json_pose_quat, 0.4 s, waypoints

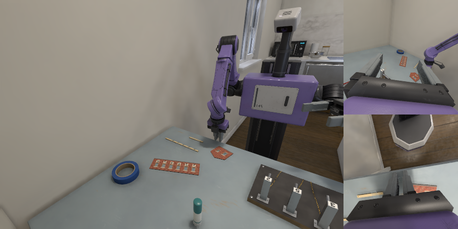R 387 -211 29, -25 3 -97, 11 99 0, 16. L 512 119 289, 48 -87 -7, -88 -48 -1, 94. Camera 1126 -15 514, -76 -50 -41, -53 84 -5
{"right": {"position": [0.387, -0.211, 0.029], "rotation": [0.128, -0.054, -0.990, -0.007], "gripper": 0.016}, "left": {"position": [0.512, 0.119, 0.289], "rotation": [0.346, 0.628, -0.375, 0.588], "gripper": 0.094}}

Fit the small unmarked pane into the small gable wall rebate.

{"right": {"position": [0.406, -0.205, 0.044], "rotation": [0.129, 0.134, -0.982, 0.017], "gripper": 0.014}, "left": {"position": [0.511, 0.119, 0.289]}}
